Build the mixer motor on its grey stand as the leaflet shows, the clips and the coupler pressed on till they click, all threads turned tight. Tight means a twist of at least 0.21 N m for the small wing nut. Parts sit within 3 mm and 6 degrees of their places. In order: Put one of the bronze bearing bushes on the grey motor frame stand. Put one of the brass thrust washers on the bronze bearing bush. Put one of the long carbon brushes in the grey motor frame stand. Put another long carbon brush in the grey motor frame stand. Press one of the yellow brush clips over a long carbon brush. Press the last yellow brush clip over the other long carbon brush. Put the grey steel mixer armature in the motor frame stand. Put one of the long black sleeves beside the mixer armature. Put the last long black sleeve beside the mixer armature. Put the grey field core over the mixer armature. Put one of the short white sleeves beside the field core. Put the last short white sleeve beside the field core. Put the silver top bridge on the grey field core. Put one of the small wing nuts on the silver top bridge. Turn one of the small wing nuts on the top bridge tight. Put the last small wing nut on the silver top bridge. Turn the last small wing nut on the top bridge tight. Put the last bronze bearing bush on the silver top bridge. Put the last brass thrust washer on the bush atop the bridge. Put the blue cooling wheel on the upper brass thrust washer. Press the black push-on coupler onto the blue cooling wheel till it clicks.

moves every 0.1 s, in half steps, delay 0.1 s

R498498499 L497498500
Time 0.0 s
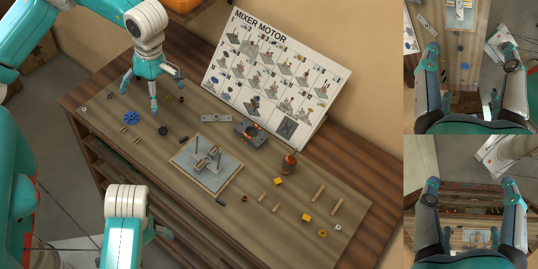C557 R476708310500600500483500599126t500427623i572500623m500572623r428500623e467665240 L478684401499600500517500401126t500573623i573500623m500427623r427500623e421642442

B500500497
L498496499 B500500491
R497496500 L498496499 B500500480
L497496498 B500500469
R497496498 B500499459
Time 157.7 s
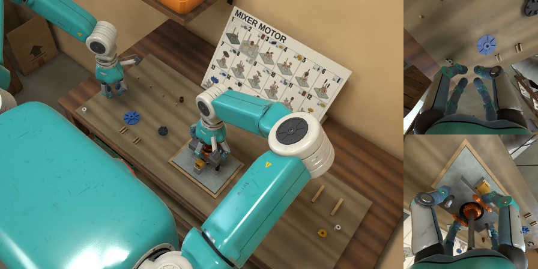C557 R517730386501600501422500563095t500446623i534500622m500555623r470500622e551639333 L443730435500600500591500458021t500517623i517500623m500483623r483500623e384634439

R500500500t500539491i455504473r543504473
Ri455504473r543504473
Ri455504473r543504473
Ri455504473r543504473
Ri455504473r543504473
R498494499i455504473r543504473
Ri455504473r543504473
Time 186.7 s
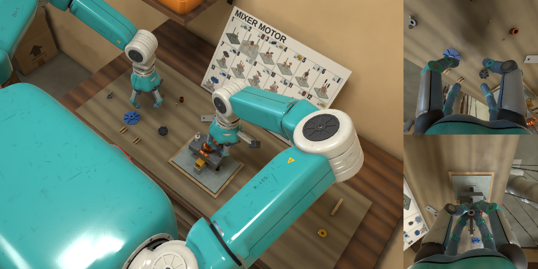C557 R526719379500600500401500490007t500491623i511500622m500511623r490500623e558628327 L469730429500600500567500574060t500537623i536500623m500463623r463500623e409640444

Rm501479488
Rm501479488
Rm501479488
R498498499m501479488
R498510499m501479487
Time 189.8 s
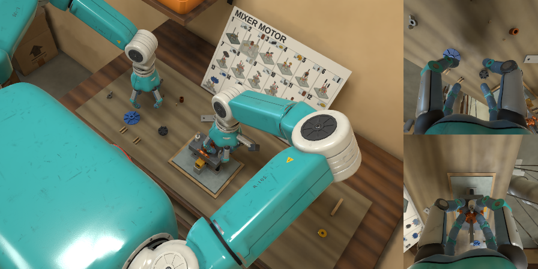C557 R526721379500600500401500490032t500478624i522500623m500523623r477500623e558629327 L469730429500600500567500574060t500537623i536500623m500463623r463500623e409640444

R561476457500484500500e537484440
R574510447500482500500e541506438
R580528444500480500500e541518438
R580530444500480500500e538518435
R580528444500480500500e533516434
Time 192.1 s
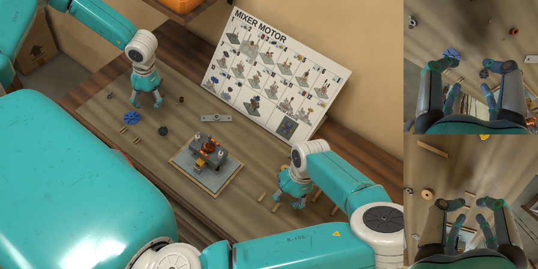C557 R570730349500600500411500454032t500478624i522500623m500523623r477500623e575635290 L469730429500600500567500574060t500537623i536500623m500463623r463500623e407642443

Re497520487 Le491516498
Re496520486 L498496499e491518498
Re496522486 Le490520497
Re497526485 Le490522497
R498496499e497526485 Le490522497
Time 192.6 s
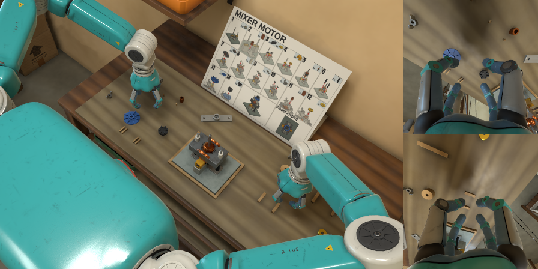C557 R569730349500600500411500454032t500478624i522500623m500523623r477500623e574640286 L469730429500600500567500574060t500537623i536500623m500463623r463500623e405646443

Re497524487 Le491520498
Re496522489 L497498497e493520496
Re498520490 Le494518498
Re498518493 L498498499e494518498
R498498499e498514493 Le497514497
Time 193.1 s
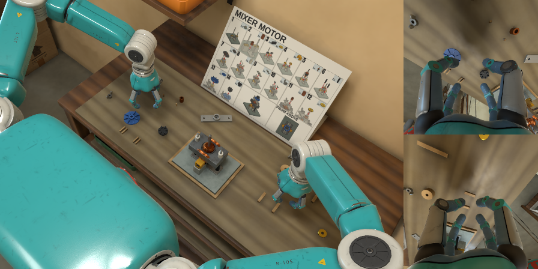C557 R570729349500600500411500454032t500478624i522500623m500523623r477500623e574647283 L469730429500600500567500574060t500537623i537500623m500463623r463500623e402652442

Re498514496
L498498499
hold
hold
R498500499
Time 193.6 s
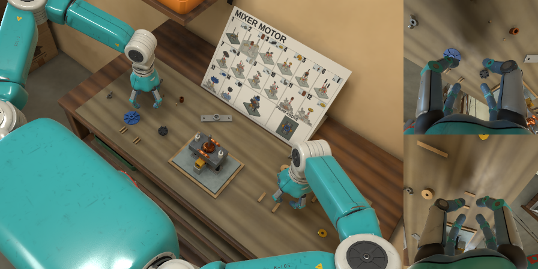C557 R570729349500600500411500454032t500478624i522500623m500523623r477500623e573649282 L469730429500600500567500574060t500537623i537500623m500463623r463500623e402654442

hold
hold
L524504499
L550512499
L578520499
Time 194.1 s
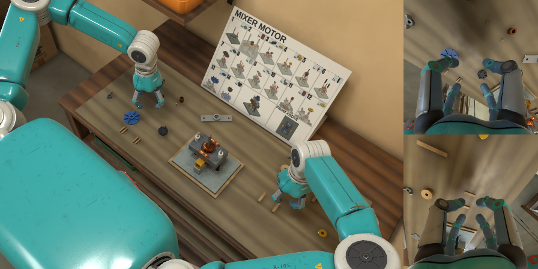C557 R569730349501600500411500454032t500478624i522500623m500523623r477500623e573649282 L473731429500600500567500574060t500537623i537500623m500463623r463500623e404654442

L595526500
L604528500
L604526500
L604526500
L604526500
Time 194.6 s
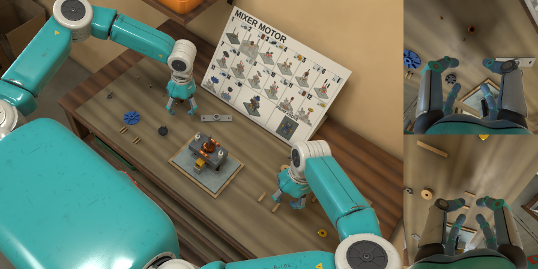C557 R570730349500600500411500454032t500478624i522500623m500523623r477500623e573649282 L499739430499600500567501574060t500537623i537500623m500463623r463500623e427663437

L604528500
L600526501
L580520501
L554512500
L527504499
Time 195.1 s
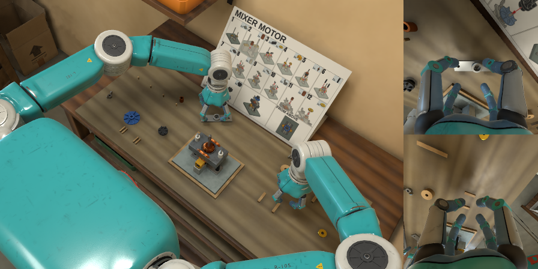C557 R570730349500600500411500454032t500478624i522500623m500523623r477500623e573649282 L523746430499600500567500574060t500537623i537500623m500463623r463500623e452676422

L507500501
hold
L498498499
L498498499500500500500
hold
hold
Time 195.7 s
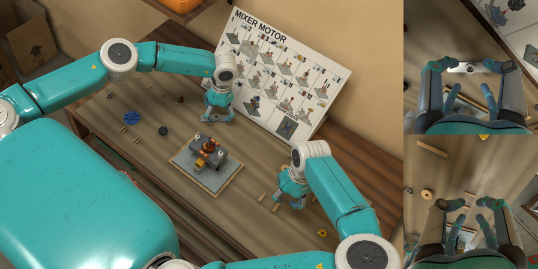C557 R570730349500600500411500454032t500478624i522500623m500523623r477500623e573649282 L526746430500600500567500574060t500537623i537500623m500463623r463500623e456679418

hold
L497512497
L496526499
L497532500
L500528500
L498518499
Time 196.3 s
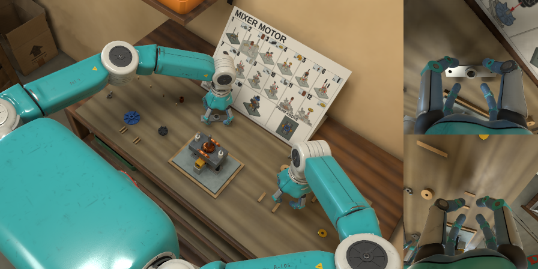C557 R570730349500600500411500454032t500478624i522500623m500523623r477500623e573649282 L525751430500600500567500574060t500537623i537500623m500463623r463500623e456681417

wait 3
L498498499
Li500500501r501500500
hold
hold
Lt500495500i495500500m500505500r505500500
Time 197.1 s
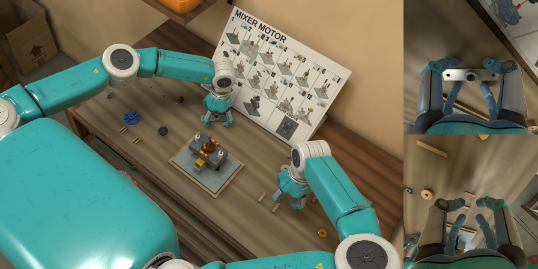C557 R569730349500600500411500454032t500478624i522500623m500523623r477500623e573649282 L525753430500600500567500574060t500537623i536500623m500463623r463500623e456683417

L498498499i495500500r505500500
Li495500500m500505500r505500500
Lt500496500i495500500m500505500r505500500
Lt500496500i494500500m500505500r505500500
Lt500496500m500505500r505500500
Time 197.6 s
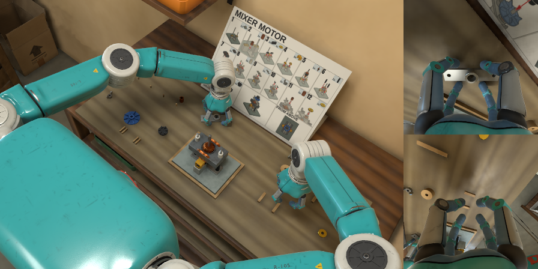C557 R569730349500600500411500454032t500478624i522500623m500523623r477500623e573649282 L525753430500600501567500574048t500531623i535500624m500469623r469500623e456683417

Lt500496500m500505500r505500500
Lt500496500i493500499m500505500r505500500
Lt500496500m500505500r505500500
Lt500496500i493500499m500505500r500500499
Lt500501500i495500500m500501500r499500500
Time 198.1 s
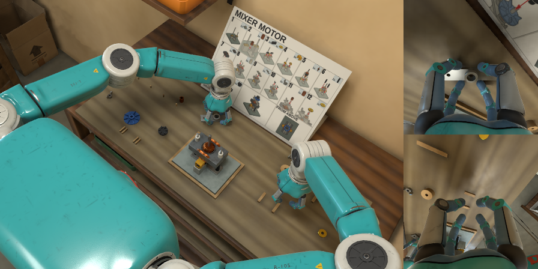C557 R570730349500600500411500454032t500478624i522500623m500523623r477500623e573649282 L525753430500600501567500574037t500526623i529500623m500475623r475500624e456683417

Li495500500
Lt500496499i496500499m500506498r505500499
Lt500492498i492500497m500510497r510500497
hold
Lm500509497
hold
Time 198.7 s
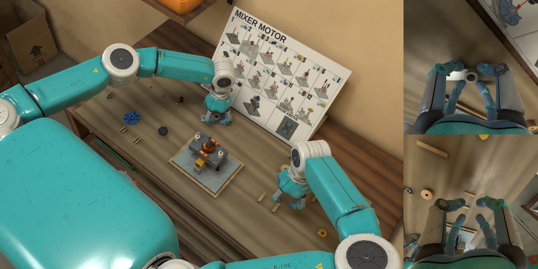C557 R569730349500600500411500454032t500478624i522500623m500523623r477500623e573649282 L525753430500600500567500574034t500524623i525500623m500477623r477500623e456683417

hold
Li493500498m500508497r508500497
Lt500494498i492500497m500510496r509500497
Lt500493497i490500496m500511495r510500496
Lt500492497i489500496m500512495r511500496
Lt500492497i487500495m500514494r513500495
Lt500491497i486500495m500515494r514500494
L498496499t500490496i485500494m500516493r515500493
L498476493500504500500i483500493m500517492r516500492
L496450483500510500500t500489495i482500492m500519491r518500492
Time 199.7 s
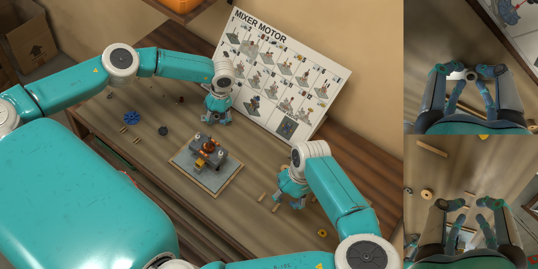C557 R569730349500600500411500454032t500478624i522500623m500523623r477500623e573649282 L525753430500600500567500574030t500522622i525500623m500478623r477500623e456682417

L491422464500520500500t500488494i481500491m500520490r519500491
L486408445500530500500t500487494i480500490m500521489r520500490
L485404436500536500500t500486493i479500490m500522488r521500489
L485404433500536500500t500485493i477500489m500523487r522500488
L485406433500536500500t500484492i476500488m500524486r523500487
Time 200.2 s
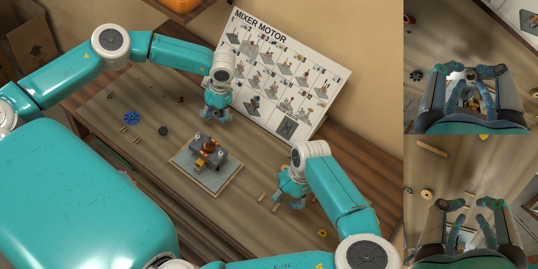C557 R569730349500600500411500454032t500478624i522500623m500523623r477500623e573649282 L523734420500600500581500558030t500522622i525500623m500478623r478500623e452668421

L486406435499536502500
L486408432499536502500
L484414428500536500500
L480438414500534500500
L479466405500532500500
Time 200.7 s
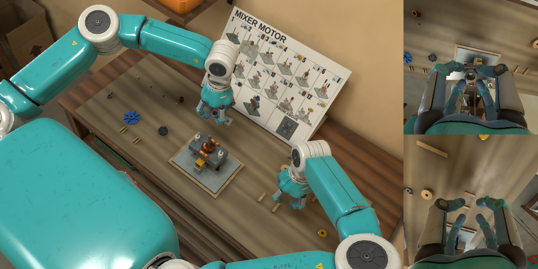C557 R570730349500600500411500454032t500478624i522500623m500523623r477500623e573649282 L520710402500600500596500528030t500522622i525500623m500478623r478500622e449654418

L486498426500524500500
L492518460499514502500
L496516483499506502500
hold
hold
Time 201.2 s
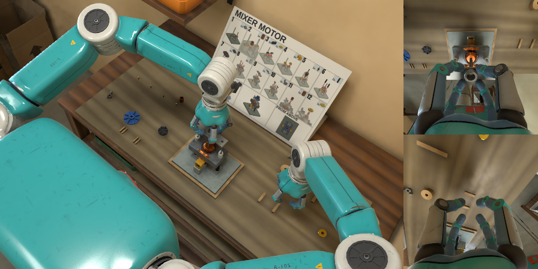C557 R570730349500600500411500454032t500478624i522500623m500523623r477500623e573649282 L517709387500600500600500510030t500522622i525500623m500478623r478500622e451651416

hold
hold
hold
hold
L502500501
L503504505500498500500
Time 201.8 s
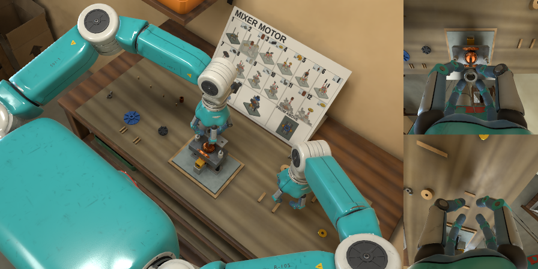C557 R570730349500600500411500454032t500478624i522500623m500523623r477500623e573649282 L517709386500600500600500510030t500522622i525500623m500478623r478500622e451652416

L502510504
L500516500
L498520496
L497524497
L498534499500500500500e502510501
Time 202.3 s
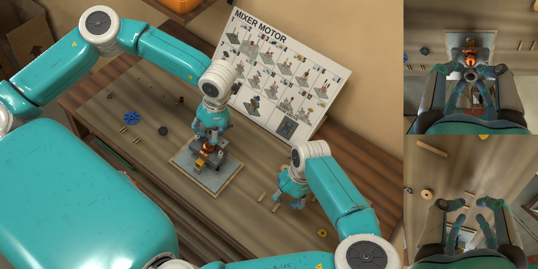C557 R569730349500600500411500454032t500478624i522500623m500523623r477500623e573649282 L517712387500600500599500511030t500522622i525500623m500478622r478500622e451653416

L499542502
hold
L497528500m500520492r518500493
Lt500491496i487500494m500512496r511500497
hold
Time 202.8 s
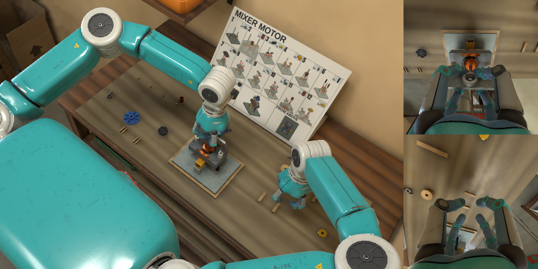C557 R570730349500600500411500454032t500478624i522500623m500523623r477500623e573650282 L517717387500600500599500511011t500514619i515500619m500489616r489500616e452655416

Lm500513494r512500495
Lm500514493
hold
hold
Li488500494m499514491r513500493
hold
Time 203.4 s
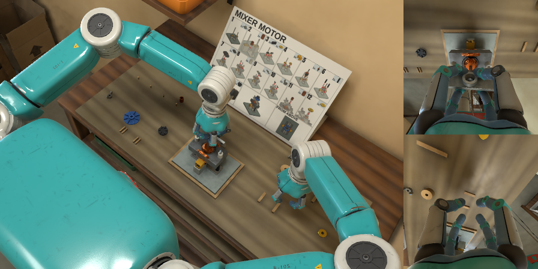C557 R569730349500600500411500454032t500478624i522500623m500523623r477500623e573650282 L517717387500600500599500511011t500514619i515500619m500490618r489500617e452655416

hold
L498500499t500497499i494500498m499509495r508500496
L498498499t500500501i499500500m499506498r504500499
Lt500502501i501500501m499503499r502500500
Lt500502501i503500501m498502499r500500501
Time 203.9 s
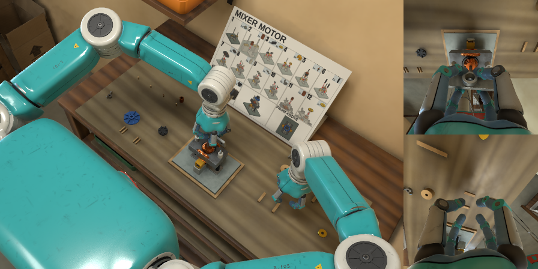C557 R569730349500600500411500454032t500478624i522500623m500523623r477500623e573650282 L517717387500600500599500511012t500515620i516500620m500489618r489500618e452655416

Lt500502501i504500501m498501500r499500500
Lt500502501m499499501r499500500
Lt500502501i500500499m499497502
Lt500498500i497500500m500498503r499500502
Lr498500502
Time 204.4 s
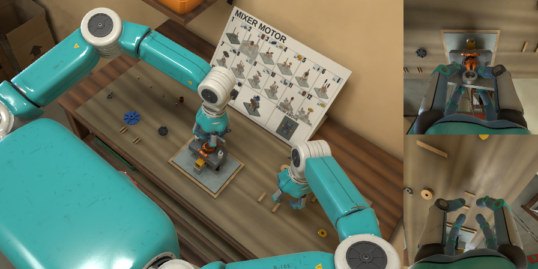C557 R570730349500600500411500454032t500478624i522500623m500523623r477500623e573650282 L517717387500600500599500511017t500518622i520500621m500488619r487500619e452655416

Lt500498499i499500500m500498501r498500502
Lt500498500i499500500m500500501r500500501
L500494497i498500500m500501500
hold
L497496497r501500500
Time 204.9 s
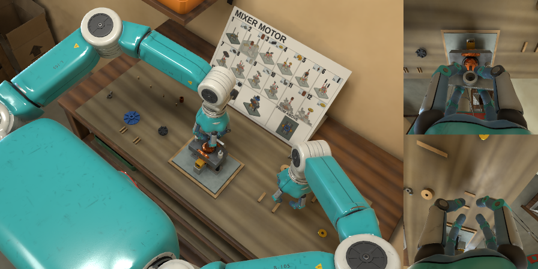C557 R570730349500600500411500454032t500478624i522500623m500523623r477500623e573650282 L517717387500600500599500511017t500517622i518500622m500486621r485500621e452655416

Lt500498499i497500499m500502500r501500500
hold
Lt500497499r501500500
L500494497
L500488497r501500500
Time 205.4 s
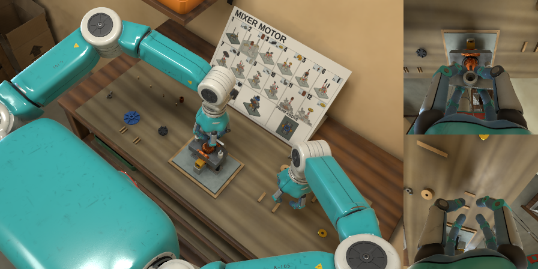C557 R570730349500600500411500454032t500478624i522500623m500523623r477500623e573650282 L517717387500600500599500511016t500517622i517500622m500487622r486500621e451654416

L497482497m500502499
L497480497i497500499
L497478497
L498478499
L500482500m500502499r502500499
